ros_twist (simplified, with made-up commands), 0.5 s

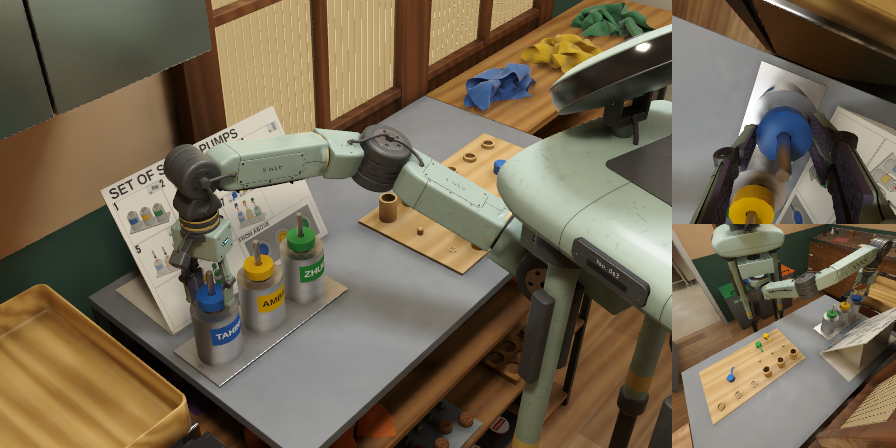R 511 523 148, 0 0 -100, 80 61 0, 53. Base. Camera -474 836 1042, 69 -40 -60, -51 -86 -3

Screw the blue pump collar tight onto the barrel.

twist: {linear: {x: 0.000, y: 0.000, z: -0.001}, angular: {x: 0.00, y: 0.00, z: -2.11}}
gripper: {position: 0.049}
cmd_vel: {linear: {x: 0.000, y: 0.000}, angular: {z: 0.000}}
